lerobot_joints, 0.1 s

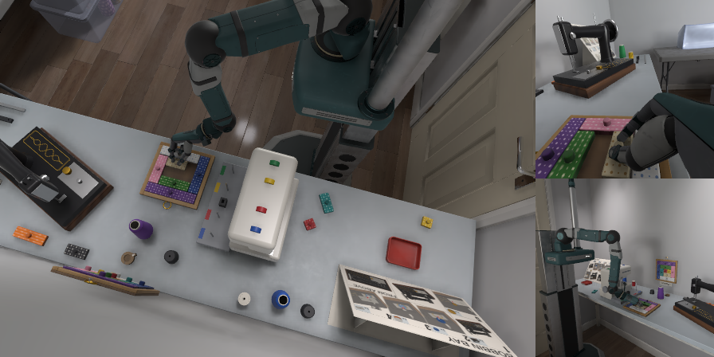R joints -29 87 102 -66 59, 500 282 37, 20 70 -69, 97 -26 2, 2, tips 16 35 124, 16 59 125, 7 45 63. Torso joints 838. Base. Camera 150 669 1141, 2 -33 -94, -98 -19 5
{"j1.pos": -28.6, "j2.pos": 86.6, "j3.pos": 101.7, "j4.pos": -65.8, "j5.pos": 59.5, "grip.pos": 2, "thumb_x.pos": 16.3, "thumb_y.pos": 35.5, "thumb_z.pos": 124.3, "index_x.pos": 15.7, "index_y.pos": 59.4, "index_z.pos": 125.1, "middle_x.pos": 6.7, "middle_y.pos": 45.1, "middle_z.pos": 62.6, "t1.pos": 837.6, "forward.pos": 0.0, "left.pos": 0.0, "turn_left.pos": 0.0}

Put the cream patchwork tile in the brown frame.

{"j1.pos": -28.4, "j2.pos": 87.2, "j3.pos": 101.0, "j4.pos": -65.7, "j5.pos": 59.4, "grip.pos": 0, "thumb_x.pos": 16.8, "thumb_y.pos": 43.5, "thumb_z.pos": 121.9, "index_x.pos": 17.0, "index_y.pos": 52.5, "index_z.pos": 122.5, "middle_x.pos": 6.7, "middle_y.pos": 45.1, "middle_z.pos": 62.5, "t1.pos": 837.6, "forward.pos": 0.2, "left.pos": 0.0, "turn_left.pos": 0.0}
